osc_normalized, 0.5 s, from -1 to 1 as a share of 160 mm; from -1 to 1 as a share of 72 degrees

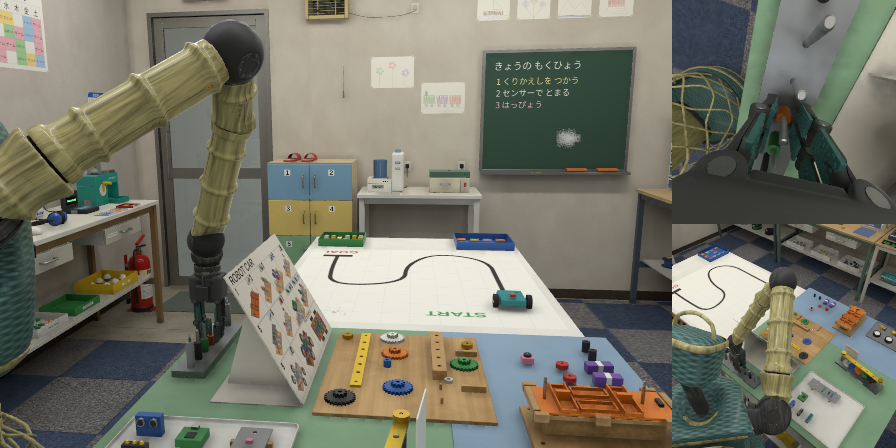R 563 -58 791, 0 0 -100, 68 -73 0, 27. Base. Camera -64 -1298 1309, 63 76 -18, 77 -64 -1

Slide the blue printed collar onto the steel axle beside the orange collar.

[0.005, -0.010, 0.693, 0.000, 0.000, 0.000, 0.52, 0.000, 0.000, 0.000]
